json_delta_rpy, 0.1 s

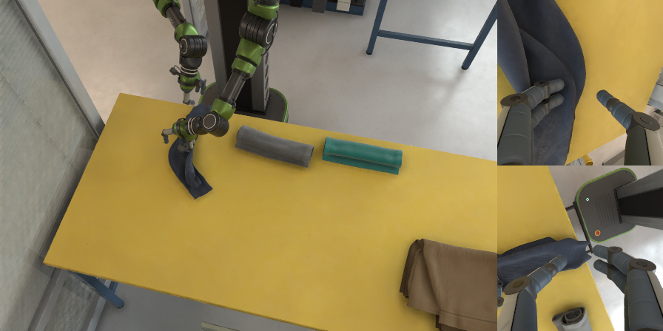R 332 -49 880, -13 4 -99, -96 26 13, 36, tips 0 -27 146, 12 26 146, -12 26 147. L 526 -78 833, 6 -46 -88, 1 -89 46, 46, tips 0 32 146, 12 -30 147, -12 -31 146. Base. Camera 1323 444 2328, -45 -14 -88, -24 97 -3

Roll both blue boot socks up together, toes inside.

{"right": {"position": {"x": 1.1, "y": 0.5, "z": 0.8}, "rotation": {"roll": 0.2, "pitch": 0.5, "yaw": 3.0}}, "left": {"grip": 0.38}}
